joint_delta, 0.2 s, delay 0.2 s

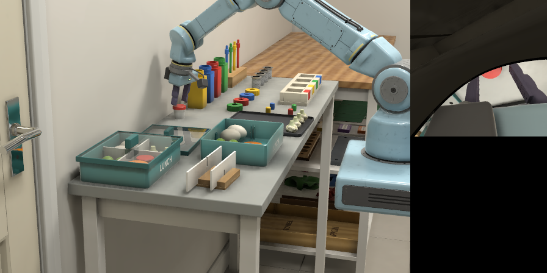R joints 15 52 -4 72 -7 52 -23, 702 -194 58, 19 -3 -98, -22 -98 -1, 50. Torso joints 520. Base. Camera 54 1686 516, 27 -92 -28, -96 -28 0

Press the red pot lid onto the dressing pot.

R528514505481499507474500
